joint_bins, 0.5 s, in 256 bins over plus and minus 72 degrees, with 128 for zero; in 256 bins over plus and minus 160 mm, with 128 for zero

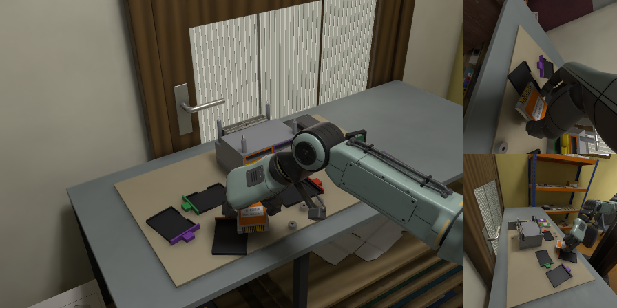R joints -28 5 95 8 -56 -58, 575 270 55, 47 -19 -86, 30 95 -5, 39, tips 19 18 149, 20 96 150, 8 54 75, -14 51 67. Torso joints 828. Base. Camera -113 491 654, 82 -22 -53, -29 -95 -6

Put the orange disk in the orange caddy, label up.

114 132 121 110 132 152 51 128 128 128 128 128 128 128 128 128 128 128 128 128 128 128 128
